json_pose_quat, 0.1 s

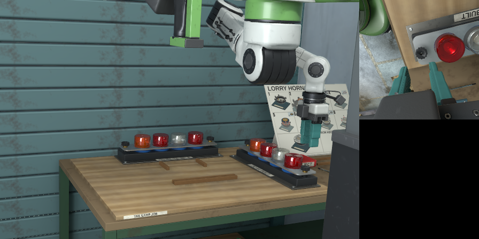R 459 -259 158, 0 0 -100, 100 -5 0, 34. Base. Camera -745 737 511, 89 -41 -20, -41 -91 5
{"arm": {"position": [0.459, -0.259, 0.158], "rotation": [0.000, -0.724, -0.689, 0.000], "gripper": 0.034}, "base": [0.000, 0.000, 0.000]}

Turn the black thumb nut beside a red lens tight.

{"arm": {"position": [0.443, -0.259, 0.193], "rotation": [0.002, -0.724, -0.689, -0.001], "gripper": 0.070}}
